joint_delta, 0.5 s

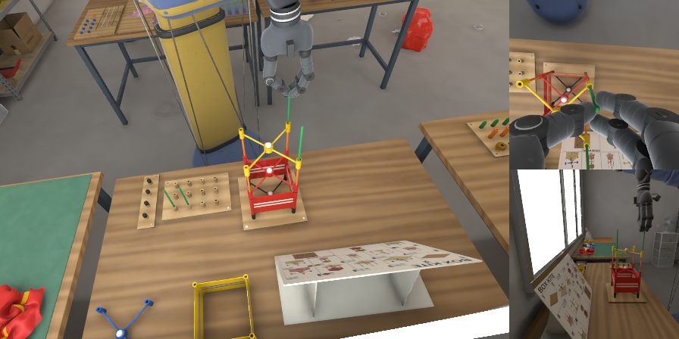R joints 107 29 -110 113 -67 10 108, 688 -48 431, -1 11 -99, 42 90 9, 0, tips 0 -9 176, 15 10 178, -15 6 177. Torso joints 885. Base. Camera 1150 -404 869, -54 27 -80, 53 85 -7

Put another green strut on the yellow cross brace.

R495500498499502494499500t500504498i500496498m500499500 B500500500
